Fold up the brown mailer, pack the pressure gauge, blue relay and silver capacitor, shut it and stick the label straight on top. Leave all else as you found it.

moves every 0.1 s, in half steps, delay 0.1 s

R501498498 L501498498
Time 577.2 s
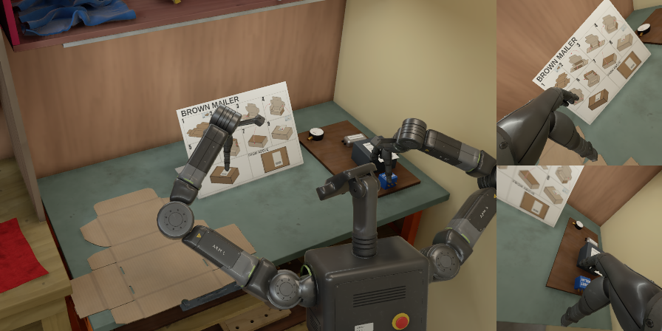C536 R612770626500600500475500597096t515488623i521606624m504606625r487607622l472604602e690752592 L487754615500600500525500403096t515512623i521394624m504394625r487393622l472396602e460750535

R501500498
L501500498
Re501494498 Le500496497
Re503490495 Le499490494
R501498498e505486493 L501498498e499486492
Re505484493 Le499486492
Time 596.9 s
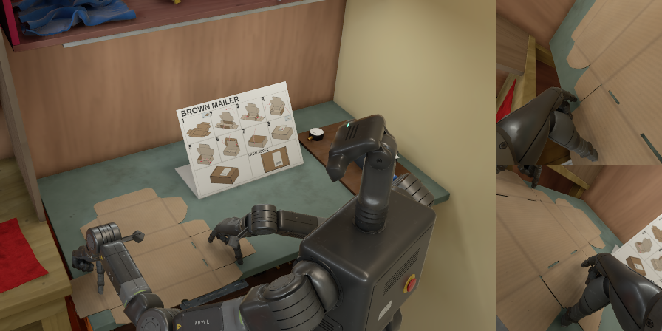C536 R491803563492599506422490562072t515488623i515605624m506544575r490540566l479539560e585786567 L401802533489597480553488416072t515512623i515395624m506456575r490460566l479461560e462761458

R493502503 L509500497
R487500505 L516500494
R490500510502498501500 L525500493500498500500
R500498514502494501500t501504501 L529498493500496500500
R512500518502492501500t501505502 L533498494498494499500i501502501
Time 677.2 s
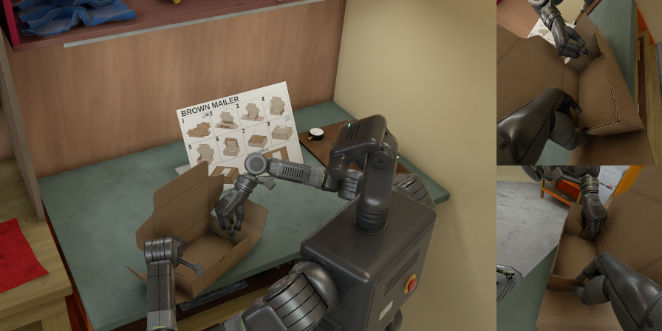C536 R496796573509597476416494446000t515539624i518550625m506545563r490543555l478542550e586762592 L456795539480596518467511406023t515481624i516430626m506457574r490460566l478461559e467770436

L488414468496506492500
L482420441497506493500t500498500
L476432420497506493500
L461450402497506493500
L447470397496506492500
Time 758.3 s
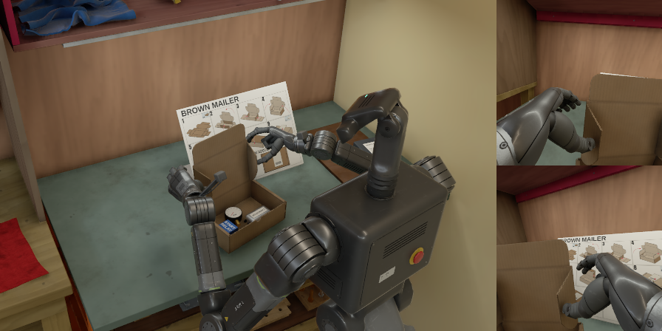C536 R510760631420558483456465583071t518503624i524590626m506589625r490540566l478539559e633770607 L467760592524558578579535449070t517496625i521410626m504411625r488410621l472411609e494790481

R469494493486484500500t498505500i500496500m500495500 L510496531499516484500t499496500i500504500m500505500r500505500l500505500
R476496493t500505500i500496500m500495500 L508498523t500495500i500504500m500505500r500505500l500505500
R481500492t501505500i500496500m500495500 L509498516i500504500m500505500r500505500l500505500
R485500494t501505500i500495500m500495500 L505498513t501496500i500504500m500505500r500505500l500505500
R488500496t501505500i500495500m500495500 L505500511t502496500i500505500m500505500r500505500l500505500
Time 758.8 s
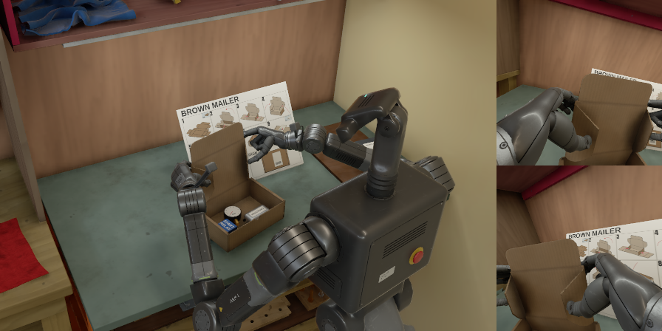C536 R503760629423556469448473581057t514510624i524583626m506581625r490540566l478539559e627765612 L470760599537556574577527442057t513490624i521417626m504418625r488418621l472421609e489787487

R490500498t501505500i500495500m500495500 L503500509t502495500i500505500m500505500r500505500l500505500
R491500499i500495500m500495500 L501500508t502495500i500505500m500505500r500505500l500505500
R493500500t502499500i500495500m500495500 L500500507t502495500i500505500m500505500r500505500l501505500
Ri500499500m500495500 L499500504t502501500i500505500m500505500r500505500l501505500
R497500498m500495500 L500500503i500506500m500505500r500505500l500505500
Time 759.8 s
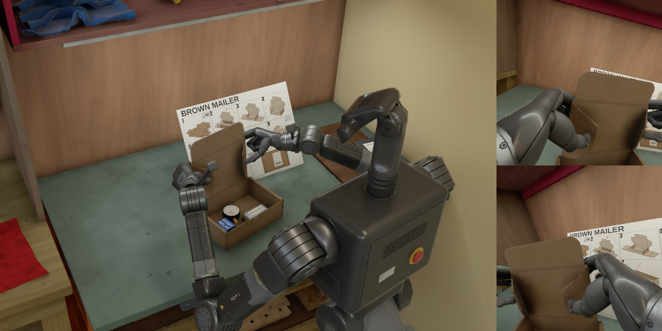C536 R501761629423556470448473581044t514513624i524577626m506566625r490540566l478539559e625766611 L470761601537555575577527442038t513486624i521434626m504434625r488434622l472436609e490787489

R503500492m500495500 L508500496i500506500m500505500r500505500l500505500
R503500492m500495500 L508500496i501500500m500505500r500505500l500505500
R504500491m500495500 L508502496m500505500r500505500l500505500
R506500492m500495500 L508502496m500505500r500505500l500505500
R504500491t502509500i499496500m500497499 L508500496i500499500m500505500r500505500
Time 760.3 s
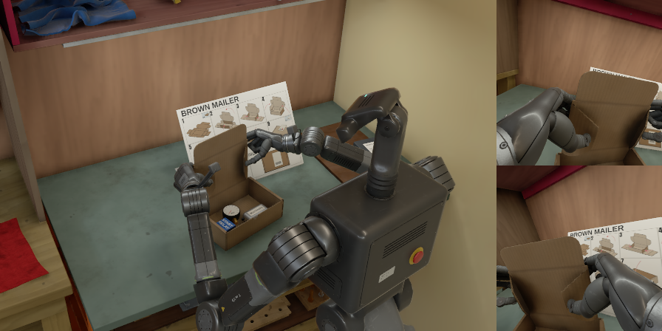C536 R502761628423556470448472581041t514512624i524577626m506559626r490540566l478539559e625767610 L472761600537556575577527442033t513487624i521437626m504442625r488441622l472444609e491788488

R503502492t502512499i499495499m500497498r500500497l501501498 L506500495m500505500r500505500
R503502492t502514499i499494499m500496497 L506500495t502488500i499505499m500501499r500502500l501497500
Rt502513498i500494499m499493497r500500497l501500497 Lt502486499i499506498
R502498497t501511499i500495500m499492498r500500497l500500498 Lt502484498i500508498m500503498r500502499l500499500
Rt500509499i500495500m499490497l500500498 L503498500t501487498i500506499m500506498r500504498l500502500
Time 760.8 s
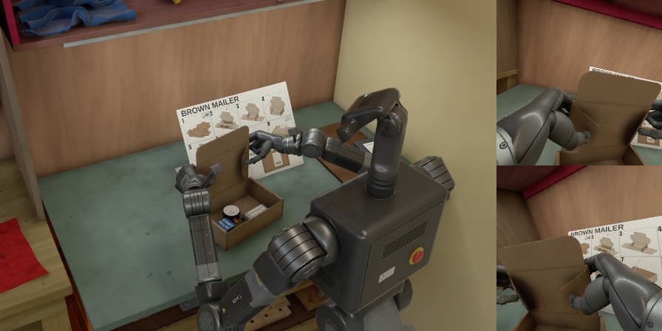C536 R502762626423556470449472581026t515522623i523569625m506558625r490540563l479540557e626768610 L473762599537555575577527442024t514481624i521441624m504443625r488444622l473444609e492788487

Rt500510498i500495499m500489496r500500497l500500498 Lt501489498i500506499m500507498
Rt500511498i500494499m500489496r500501498l500501498 L501498498t500489498i500505499m500507498l500503500
Rt501513497i500495499m499489496r500501498l500501498 Lt500489498i500505499m500506498r501502499l500503500
Rt501512497i500496499r500501498l500501498 Lt500489498i500505499m500506498r500500501
Rt500511497i499497499m499491496r500501498l500501498 Li499505499r500499501l500503500
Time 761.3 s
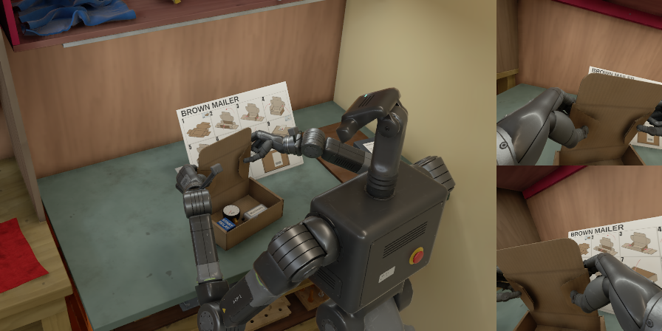C536 R502762626423556470449472581011t515530623i523561624m506551624r490541559l478541553e626768610 L473762599537555575577527442008t515472623i521448623m504450624r488448620l472448609e492788487

Rt500511497i499496499m499489496r500501498 Lt500490498i499505499m501506499l500503500
Rt500511497l500501499 Lm501506499r500501500
Rt500512497i500496500m499489496r500501498 Lt500490498i500504499
Rt501513497m500488495 Lt499489498i500505499m500506498
Rt501514496i500497500m500488494 Lm500506498
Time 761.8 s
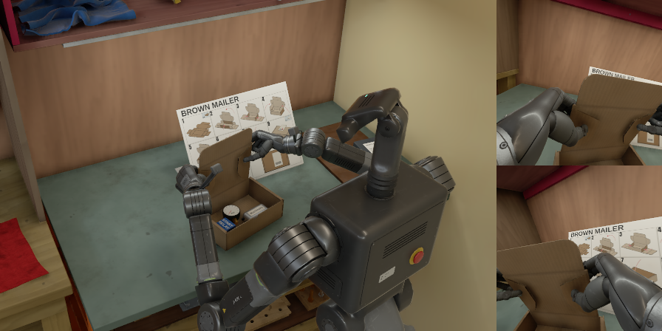C536 R503761626422556470449472581006t514531623i522556623m506549625r490542556l478542551e626768610 L473761599537555575577527442004t515470624i520451624m505452625r488448621l472451609e492788487

Rt501515496i500497500m498487494 Lt500486496i500506498m500507497r500501500
Rt500516496 Lt500484495i500507497
Lt500482494i499508497m501508496r500501499
Ri500498499m499486492 Lr500501499
hold
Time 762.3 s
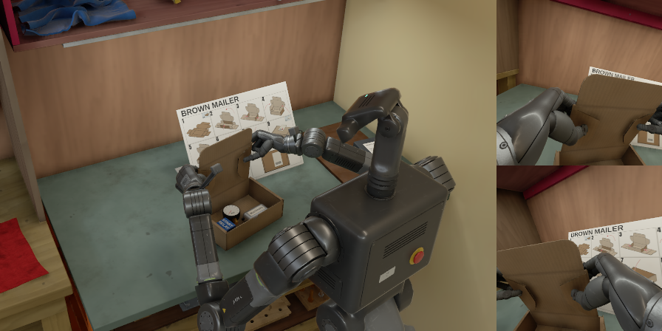C536 R503761626422555470449472581004t514532624i522553623m505549626r490543556l478542551e626768610 L473761599537555575577527442003t514469624i520451624m505452625r488450621l472451609e492788487

Rt501517494i500497499
R497502498498498499500t500511497i500499500m498491495 L500500500500504500500t500490497i500505498m499506497
R496502499498490499500t500502499i499500500m499498499 L499500502500510500500t500498500i500501500m500501500
R496502502500480500500t500499500i500501500m499501500 L496500502500520500500t500501500i500499500m500499500r500499500l500499500
R498504503500470500500t500498500i500502500m500502500 L496502499500530500500t500501500i500498500m500498500r500498500l500498500
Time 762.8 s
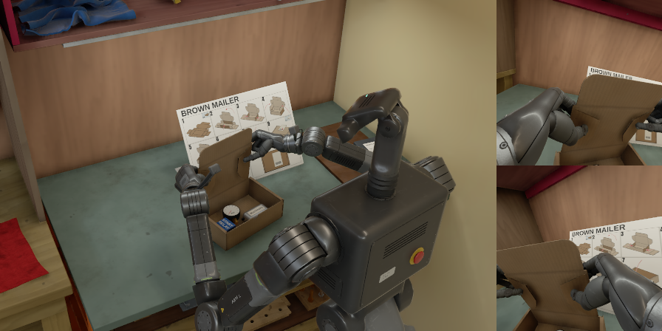C536 R503761626424556466445473579005t515531624i522553623m506550626r490543556l478542551e627766611 L473761599540556573574527439004t515471624i520451625m506452626r488450620l472451609e490787487

R503504507500464500500t499498500i500503500m500502500e506444533 L494502498500536500500t500502500i500498500m500497500r500497500l500497500
R506502509500460500500t499497500i500503500m500502500e491468520 L493502495500540500500t499502500i500498500m500497500r500497500l500497500
R506500509500458500500t499493500i500510501m500510499r500499502l500499502e472494505 L492502494500544500500t499506499i500489499m501490500r500491500l500489501
R506496509499454502500t499488500i501519502m500521499r500499504l500499503 L489502492500546500500t499511499i500480500m500476501r500486501l500481500
R506494509499454502500t499482499i501527501m500525498r500497505l501498505 L487498491500546500500t499517499i500478498m500478499r500481501l500479500
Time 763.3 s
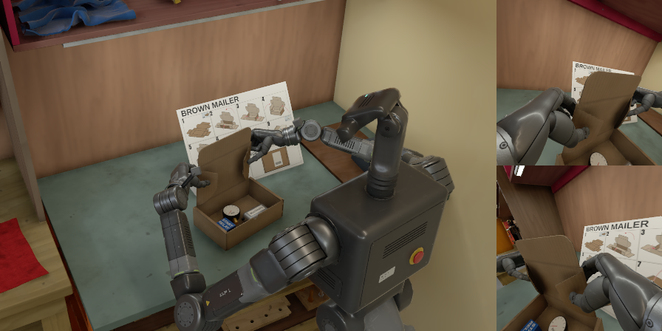C536 R504763627439556444422474557021t515524624i523562624m506558626r490542557l478541552e626757617 L472762598562556555550527418020t515477624i520441625m506443626r488443620l472443610e479779485

R509496509500458503500t500480499i501518501m500520499r500499506l501499503 L486498488502540501500t499521499i501477498m499482499r500480501l500478499
R515498510502464501500t500484499i500506501m500509500l500500503 L486496485502534501500t500514500i501489500m498491499r500485501l500487500
R526498516502478501500t501497500i500498500r500501503l500500502 L482496477502522501500t500502500i501497501m498495500r500492500l501492499
R534498521t500506501r500500502 L477496470t500497501m498502500r500502500l501501500
R543500525501510491500t500509501i500499500r500500502l500500501 L468484455500492510500t500491501i500508501m499505500r500505500l500508500
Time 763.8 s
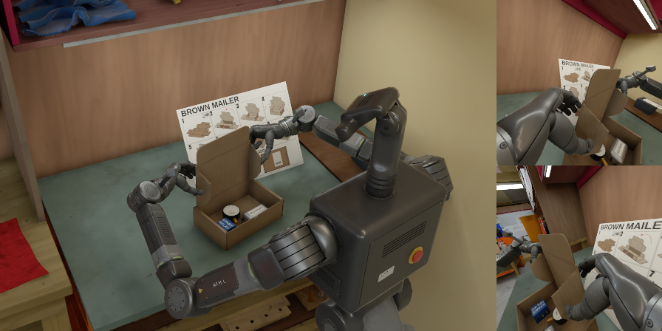C536 R508763630457555429410473533061t515504624i524581625m506581625r490541564l478540557e615757617 L468763594575556537525527407061t515495624i521418625m504420625r488420622l472418609e473772491

R550504526504524481500t500507501l500500501 L460462445501476523500t500487500i500511500m500505500r500505500l500505500
R560514512506534475500 L464432443503466534500t500487500i500507500m500505500r500505500l500504500
R564526496505536472500t500502500l501499501 L479410453505464535500t500488500i500506500m500505500r500505500l500503500
R564536474505536472500l501499501e603466499 L502392480505466535500t501496500i500503500m500502500
R561544462505536472500 L520384509504466537500t500501500i500501500m500501500r500501500l500500499
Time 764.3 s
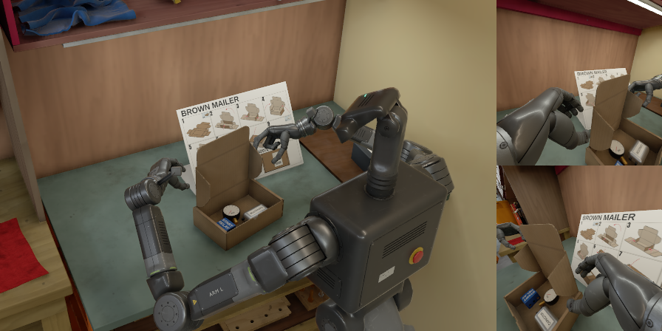C536 R521767634453566441416487552052t515513625i524580626m506580625r490541566l478540559e632753618 L459749583551569552538536415036t515479624i521429625m504428625r488428622l472426609e468769477

R545548449505536472500 L539386542504466537500t500498500i500501500m500501500r500501500l500501500e473460559
R525548444505536472500 L552396565505464535500t501488498i500506499m500504499e485464599
R500540444504536473500 L570424581503464534500t500499500i500501500m500501500e503476622
R480532452506536475500 L584456586505464535500t500500501i500499500
R475532466505528482500 L593486584505464535500t499504501
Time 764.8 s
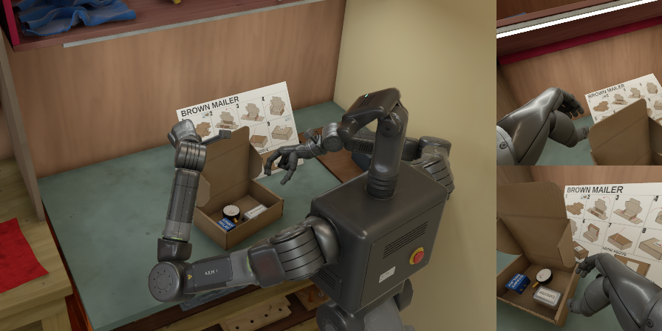C536 R528779622455579458434503575052t515513624i524580626m506580625r490541566l479539559e645748617 L470726597511577563548552429028t515474624i521433625m504431625r488430622l472428609e464760492

R484538481 L588500576505464535500
R496536492 L584506568504464537500
R501528496 L580506563505464538500
R501518498 L556502542505476528500
L522500518504488512500
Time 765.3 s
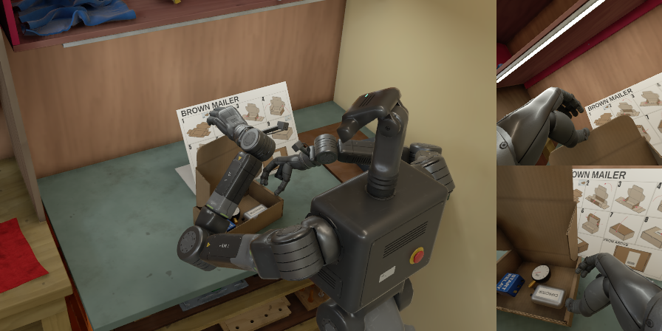C536 R525786619456582464442505581053t518513624i524580626m506580625r490541566l479539559e640753616 L491727615469571563548569446032t515477625i521430625m504430625r488430622l472428609e477760520

Rt495501500
Rt493501500
Rt493501500
Rt492502500
Rt492502500 L500500500
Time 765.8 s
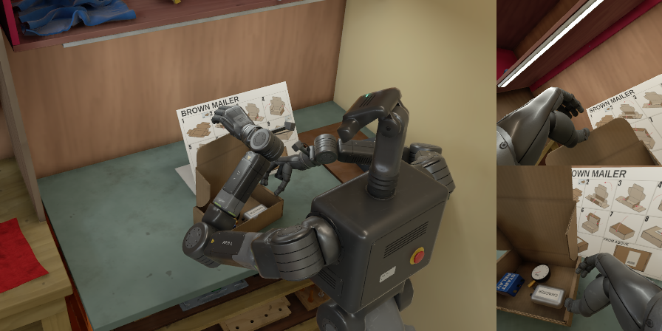C536 R525786619456582463442505581053t519512624i523580626m506580625r490541566l479539559e640753616 L491727616465569563548571448032t515477625i521430625m504430625r488430622l472428609e480760524

Rt491502500 L500518500
Rt490502500 L500542500e501520484
Rt490502500 L499558502e503528475
Rt489502500 L497562500t500497500i500501500m500501500r500502500l500502500e504530473
Rt489502499 L498544499t500494500i500505500m500505500r500505500l500505500
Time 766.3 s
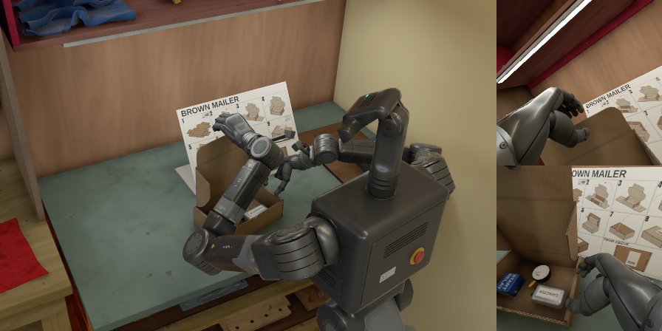C536 R525785619456582463442505581052t517513625i524580626m506580625r490541566l479539559e640753616 L492735616465569563548571448031t515477625i521430625m504430625r488430622l472428609e480763521

Rt489502499 Lr500505500
Lt500495500i500505500m500505500r500505500l500505500
Rt489502499 Lt500495500i500505500m500505500r500505500l500506500
Rt489502499 Li500505500m500505500r500505500l500506500
Rt488502499 Lt500495500i500505500m500505500r500505500l501506500
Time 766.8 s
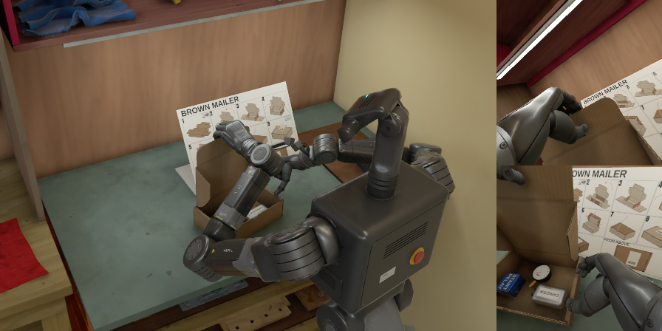C536 R525785619456582463442506581052t517513624i524580626m506580625r490541566l479539559e639753616 L492739616465569563548571448016t515469625i521438625m504437625r488438622l472436610e481766518

R501516498 Lt500495500i500505500m500505500r500505500l501506500
Lt500500499i500505500m500505500r500505500l501501500
Rt488502499 L497500500500498500500t500500499i500501500m500505500r500505500
Lm500505500r500505500l500499499
Rt487502499 Lm500505500r500505500
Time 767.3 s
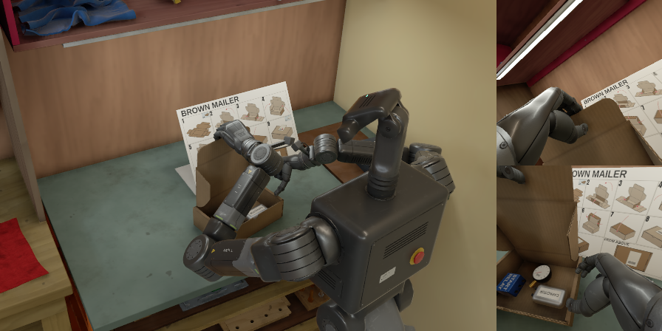C536 R525785618456582463442505581052t516513624i524580626m506580625r490541566l479539559e639753616 L492739616465569563548571448010t515468624i521442626m504445625r488445622l473439610e481766519

Lt501488497i499508498m500502499l500501499
L498500499t503473490i499516494m501505497
L498500499502500501500t505461480i499523489m501508494l501502500
L506504492521500519500r500502499l500501500e493516471
L514508480545500541500t505464480i499520491m500509495r501508496e490530442
